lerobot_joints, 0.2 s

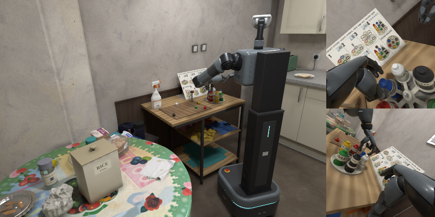R joints 55 26 -22 39 92 -72 -78, 707 -161 135, 7 28 -96, 26 92 29, 96, tips 17 -13 122, 29 106 123, 6 107 125, -18 107 121. L joints 38 39 -59 97 15 -71 77, 620 107 113, 4 -3 -100, -98 -18 -3, 45, tips 17 -16 124, 26 -77 125, 6 -77 124, -13 -40 67. Torso joints 744. Base. Camera -1325 985 762, 91 -18 -37, -21 -98 -5
{"right_j1.pos": 55.0, "right_j2.pos": 26.1, "right_j3.pos": -21.9, "right_j4.pos": 38.6, "right_j5.pos": 92.0, "right_j6.pos": -71.9, "right_j7.pos": -77.5, "right_grip.pos": 100, "right_thumb_x.pos": 16.7, "right_thumb_y.pos": -12.8, "right_thumb_z.pos": 121.7, "right_index_x.pos": 29.1, "right_index_y.pos": 106.4, "right_index_z.pos": 123.3, "right_middle_x.pos": 5.6, "right_middle_y.pos": 106.9, "right_middle_z.pos": 124.8, "right_ring_x.pos": -18.0, "right_ring_y.pos": 107.3, "right_ring_z.pos": 121.0, "left_j1.pos": 37.9, "left_j2.pos": 38.7, "left_j3.pos": -58.8, "left_j4.pos": 97.3, "left_j5.pos": 15.0, "left_j6.pos": -71.1, "left_j7.pos": 77.3, "left_grip.pos": 47, "left_thumb_x.pos": 17.0, "left_thumb_y.pos": -16.2, "left_thumb_z.pos": 123.8, "left_index_x.pos": 26.3, "left_index_y.pos": -77.4, "left_index_z.pos": 124.9, "left_middle_x.pos": 5.6, "left_middle_y.pos": -77.4, "left_middle_z.pos": 124.4, "left_ring_x.pos": -13.1, "left_ring_y.pos": -40.1, "left_ring_z.pos": 66.8, "t1.pos": 744.3, "forward.pos": 0.0, "left.pos": 0.0, "turn_left.pos": 0.0}

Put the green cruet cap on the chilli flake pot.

{"right_j1.pos": 54.8, "right_j2.pos": 26.2, "right_j3.pos": -22.0, "right_j4.pos": 39.1, "right_j5.pos": 92.0, "right_j6.pos": -71.9, "right_j7.pos": -77.2, "right_grip.pos": 99, "right_thumb_x.pos": 16.8, "right_thumb_y.pos": -12.9, "right_thumb_z.pos": 122.3, "right_index_x.pos": 29.1, "right_index_y.pos": 106.5, "right_index_z.pos": 123.3, "right_middle_x.pos": 5.6, "right_middle_y.pos": 107.1, "right_middle_z.pos": 124.8, "right_ring_x.pos": -18.5, "right_ring_y.pos": 107.2, "right_ring_z.pos": 121.0, "left_j1.pos": 38.2, "left_j2.pos": 41.1, "left_j3.pos": -56.2, "left_j4.pos": 102.6, "left_j5.pos": 17.4, "left_j6.pos": -75.0, "left_j7.pos": 75.8, "left_grip.pos": 47, "left_thumb_x.pos": 16.3, "left_thumb_y.pos": -16.2, "left_thumb_z.pos": 123.8, "left_index_x.pos": 26.2, "left_index_y.pos": -77.5, "left_index_z.pos": 124.8, "left_middle_x.pos": 5.6, "left_middle_y.pos": -77.5, "left_middle_z.pos": 124.3, "left_ring_x.pos": -13.1, "left_ring_y.pos": -40.1, "left_ring_z.pos": 66.9, "t1.pos": 744.3, "forward.pos": 0.1, "left.pos": 0.0, "turn_left.pos": 0.0}
